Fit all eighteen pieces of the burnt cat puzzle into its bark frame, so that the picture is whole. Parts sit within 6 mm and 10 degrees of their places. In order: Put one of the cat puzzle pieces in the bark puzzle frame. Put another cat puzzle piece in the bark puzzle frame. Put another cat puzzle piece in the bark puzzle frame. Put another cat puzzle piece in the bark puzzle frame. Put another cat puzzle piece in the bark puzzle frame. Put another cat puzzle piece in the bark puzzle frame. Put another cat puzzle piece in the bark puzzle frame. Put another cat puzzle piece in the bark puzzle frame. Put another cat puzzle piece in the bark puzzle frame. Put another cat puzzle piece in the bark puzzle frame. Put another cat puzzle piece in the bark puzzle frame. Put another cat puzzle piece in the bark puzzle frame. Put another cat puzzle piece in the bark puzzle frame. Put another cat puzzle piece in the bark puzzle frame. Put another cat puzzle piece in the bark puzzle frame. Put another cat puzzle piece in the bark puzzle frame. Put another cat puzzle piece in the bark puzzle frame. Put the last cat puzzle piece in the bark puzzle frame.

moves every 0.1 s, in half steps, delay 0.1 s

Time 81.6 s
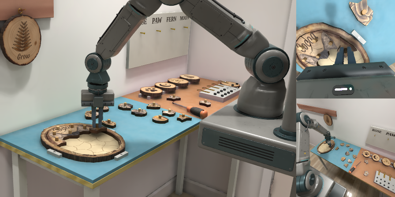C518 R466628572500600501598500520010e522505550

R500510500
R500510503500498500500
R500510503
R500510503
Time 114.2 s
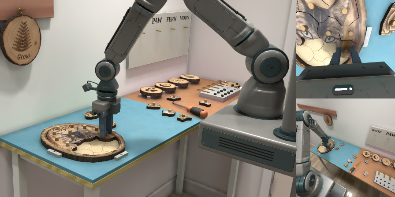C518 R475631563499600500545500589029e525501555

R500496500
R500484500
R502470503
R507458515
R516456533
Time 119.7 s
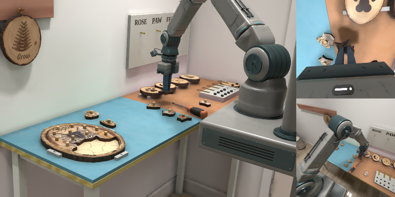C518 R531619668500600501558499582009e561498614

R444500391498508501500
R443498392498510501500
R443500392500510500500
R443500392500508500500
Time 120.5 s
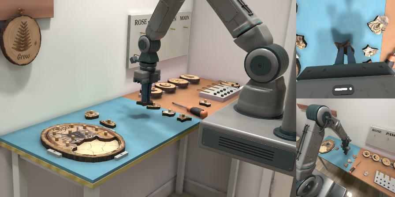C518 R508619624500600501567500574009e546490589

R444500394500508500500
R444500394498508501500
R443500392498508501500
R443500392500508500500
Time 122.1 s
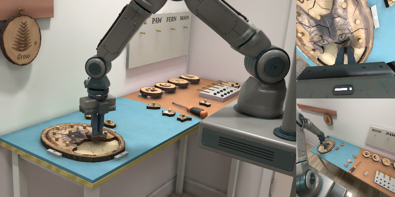C518 R469627553500600500582500558009e525502543

hold
R500500500
R499502498
R499504498500498500500
R500508500
R501510502
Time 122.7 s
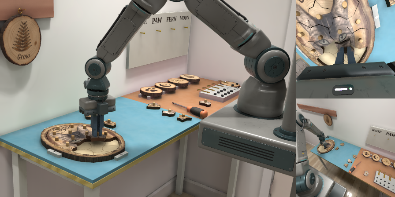C518 R469628552500600500582500558009e525502543

R501512502
R501512502
R500512503
R500510503
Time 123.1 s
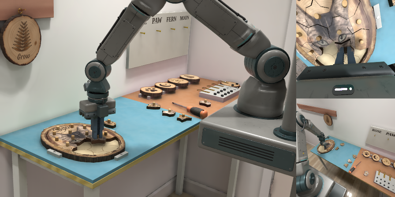C518 R469630552500600500581500558009e524504544

R500508503
hold
hold
R500500500500500500519
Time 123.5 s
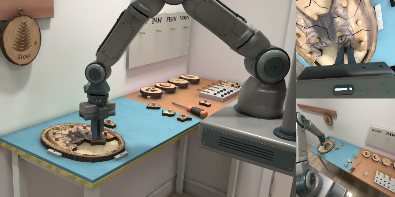C518 R469631553499600500581500558009e523505544

hold
hold
hold
hold
R501490502500502500500
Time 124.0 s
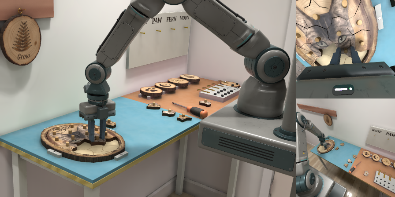C518 R469631553499600500581500558028e523505544

R501478502
R497462510500506500500
R495452522500508500500
R489456550500510500500
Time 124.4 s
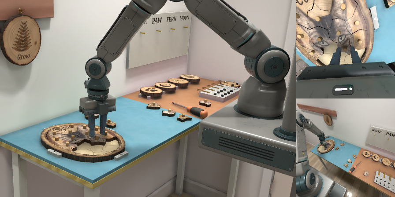C518 R468626554499600500583500556028e525502544

R486472575500508500500
R479488596500508500500
R477496603500510500500
R478498607500510500500
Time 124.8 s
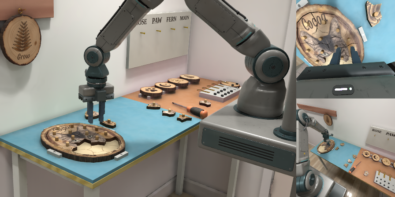C518 R465621569499600500586500551028e526500551

R477500610500508500500
R476502608500508500500
R478502607500510500500
R478502607500510500500
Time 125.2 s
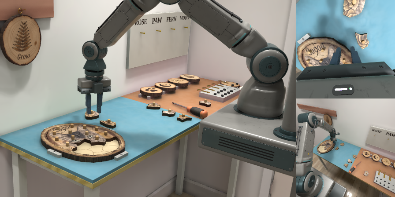C518 R461621591500600500589500545028e523505563

R478506607500510500500
R479518599501508502500
R482530583501508502500
R488540558500510500500
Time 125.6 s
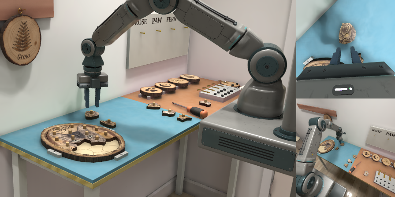C518 R457623612500600500592500540028e520514574

R491546537500510500500
R496540518501508502500
R499526506501506502500
R500512500
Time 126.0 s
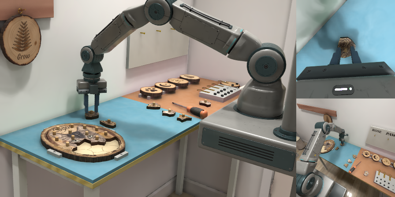C518 R455631619500600501594500534028e517524580

hold
hold
hold
R502498499500500500472
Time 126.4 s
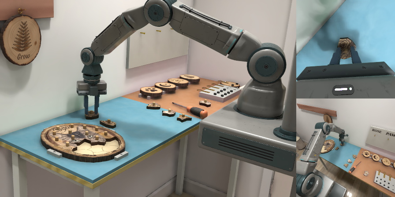C518 R455632619500600501594500533028e517525580

hold
hold
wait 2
R500490500
R500476500
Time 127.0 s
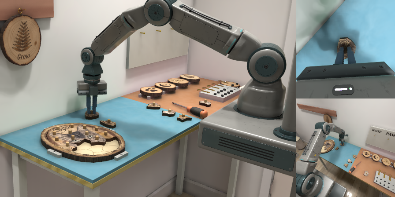C518 R455632619500600501594500533010e517524580

R500456497500496500500
R501444492500492500500
R504446469500482500500
R504458443500472500500
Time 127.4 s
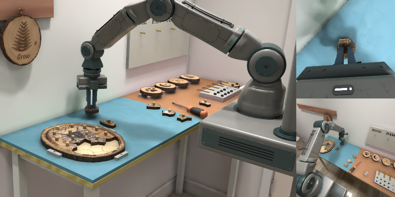C518 R455625618499600501594500535010e519519579

R504476415500464500500
R506490395499460498500
R509498386499460498500
R512498383500462500500e508468440
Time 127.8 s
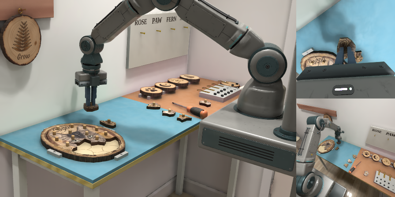C518 R456619603499600501583500556010e521510572

R509498383500462500500
R509498383500462500500
R509500386499462498500
R511500384500462500500
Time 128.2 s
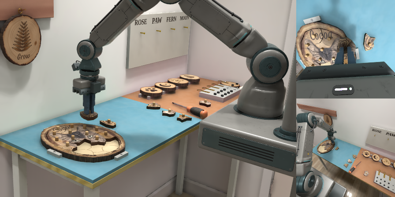C518 R458619579500600501565500576010e523505560

R511500384500460500500
R509500383500460500500
R509506386499462498500
R510516387499462498500
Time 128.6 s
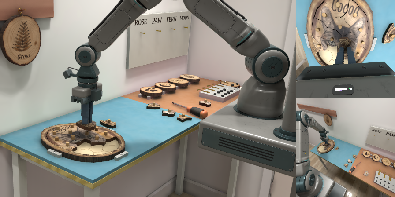C518 R460619556499600501542500591010e525502550

R509528401500462500500
R507534418500462500500
R505530448498468501500
R502522470498476501500
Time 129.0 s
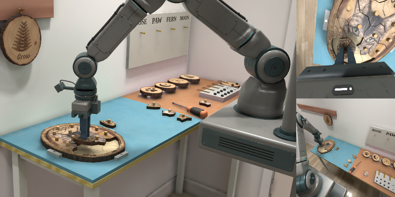C518 R461624535500600501516499599010e524504541

R500512490498486501500
R500504497500494500500
hold
hold
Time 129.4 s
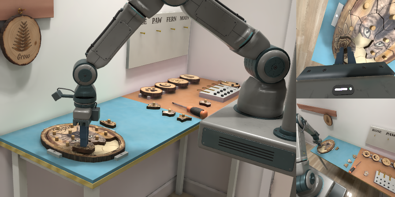C518 R461627531499600500504500600010e522506540

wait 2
R501502502
R501504502
R501508502
R500510500
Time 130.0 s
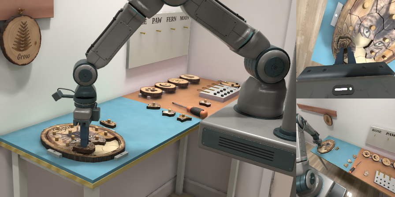C518 R461627532500600500505500600010e522506540

R500512500
R497512500
R497512500500502500500
R496510498
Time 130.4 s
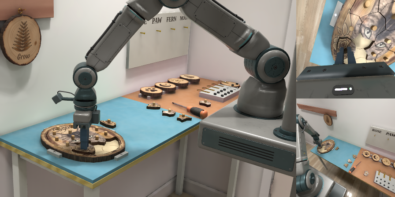C518 R461630532500600500505500600010e521508540

R499506498
hold
hold
R501500502500500500519
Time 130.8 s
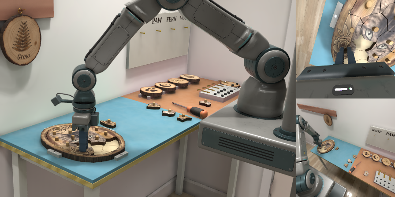C518 R461631531500600500505500600010e521509540

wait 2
R500500500
hold
R500490500500502500500
R501476502500506500500
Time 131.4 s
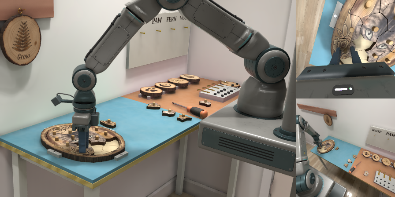C518 R461631531500600500505500600029e521509540

R507460509500512500500
R516454523500516500500
R532462546500518500500
R546476568500518500500
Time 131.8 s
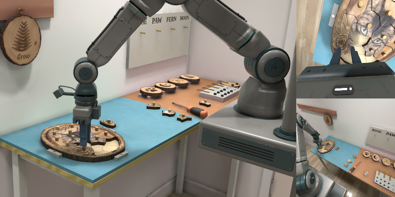C518 R462625533500600500513500599029e524504541

R557488585500520500500
R563494593500520500500
R566498596500518500500
R566500596500518500500
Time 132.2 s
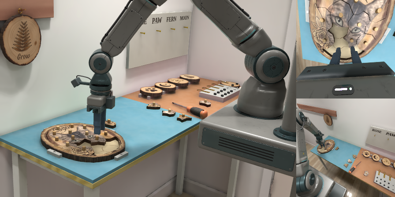C518 R473621549499600500526500597029e530496548

R566500596502518499500
R567500595502518499500
R567498595500518500500
R566498596500520500500
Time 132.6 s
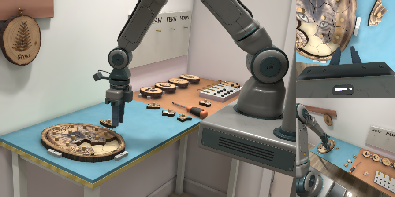C518 R487622568499600501538500593029e535490558

R566500596500520500500
R565500594499518498500
R565500594500518500500
R566498596500518500500
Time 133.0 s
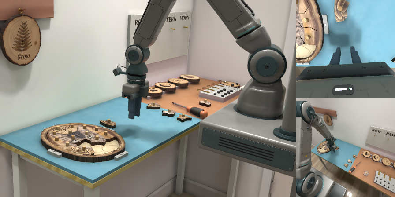C518 R500622587499600500550500587029e541487570

R566500593500520500500
R565500594500520500500
R566500596502518499500
R566500596502518499500
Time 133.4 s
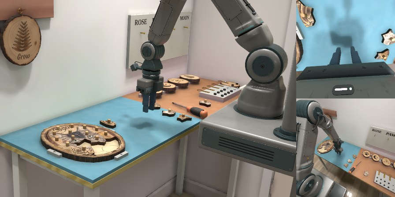C518 R514622606499600500561501579029e548486582

R566502596500518500500
R565508594500520500500
R559518584500520500500
R549530571500518500500
